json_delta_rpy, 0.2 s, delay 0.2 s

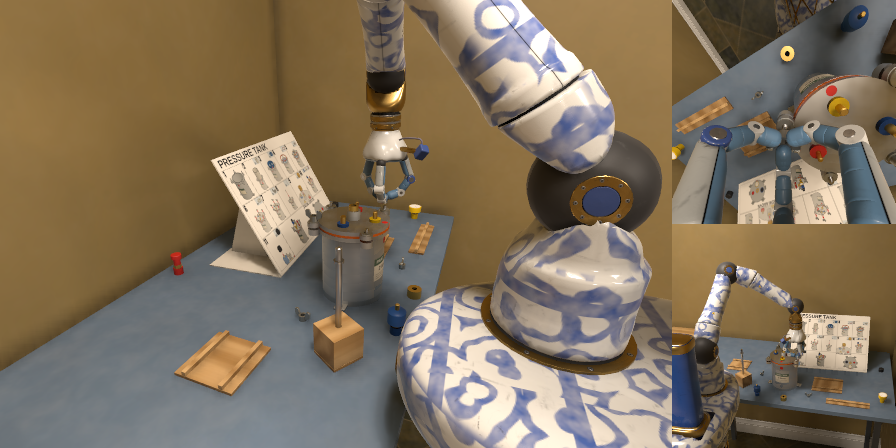R 333 -329 191, -3 -3 -100, 86 51 -4, 10, tips 0 -12 131, 11 5 131, -13 7 134. Base. Camera 179 435 453, 30 -87 -38, -95 -33 0

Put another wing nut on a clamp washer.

{"arm": {"position": {"x": -1.3, "y": 2.6, "z": -6.2}, "rotation": {"roll": -1.1, "pitch": 0.4, "yaw": 0.0}, "grip": 0.00}}
